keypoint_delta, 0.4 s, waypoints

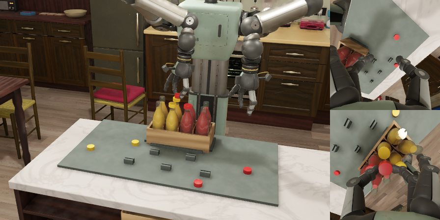R 69 572 1467, -11 99 -4, -49 -2 87, 25, tips 0 -21 144, 23 78 145, 0 22 146, -23 78 145. L 323 555 1288, 0 100 0, 24 0 -97, 52, tips 0 36 145, 23 -102 129, 0 -34 147, -23 -102 129. Base. Camera 824, 1 41 91, 100 -1 0

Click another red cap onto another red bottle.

R562494532494499513509500488t500530485i500500500m500455474r500500500 L500500500502500495500500504t500500501i500500501m500500500r500500500 B500500500
